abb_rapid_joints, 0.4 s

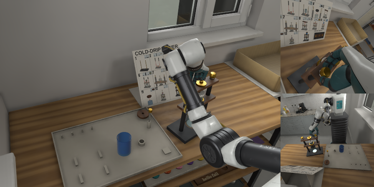R joints 48 4 83 -30 -107 46, 569 -348 276, 0 1 -100, 45 -89 -1, 21, tips 15 28 124, 23 65 125, 7 64 125, -10 42 56, -22 42 51. Torso joints 372. Base. Camera 11 274 825, 66 -45 -60, -54 -84 4
MoveAbsJ [47.6,4.2,83.0,-29.9,-107.0,46.4], vmax, fine, tool0;
g_MoveTo 21.4;
Set_thumb [14.6,28.4,124.4];
Set_index [23.3,65.2,124.9];
Set_middle [6.7,64.3,125.1];
Set_ring [-10.2,41.9,56.3];
Set_little [-21.8,41.7,51.1];
Set_torso [372.3];
Set_base [0.0,0.0,0.0];

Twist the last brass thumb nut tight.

MoveAbsJ [50.2,2.7,77.0,-35.8,-109.5,55.5], vmax, fine, tool0;
g_MoveTo 20.2;
Set_thumb [14.4,27.8,124.4];
Set_index [23.4,65.8,124.9];
Set_middle [6.7,65.0,125.2];
Set_ring [-10.4,42.1,56.2];
Set_little [-21.1,40.9,51.5];
